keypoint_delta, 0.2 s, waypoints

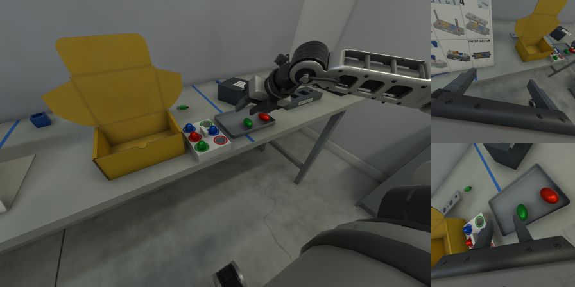R 94 245 432, -40 76 52, 92 34 20, 42. L -411 118 -26, 0 58 82, 100 -2 2, 110. Base. Head -28 42. Camera 336, 0 67 74, 100 0 0

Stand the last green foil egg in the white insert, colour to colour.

R501510498525510514530493515 L500500500 B500500500
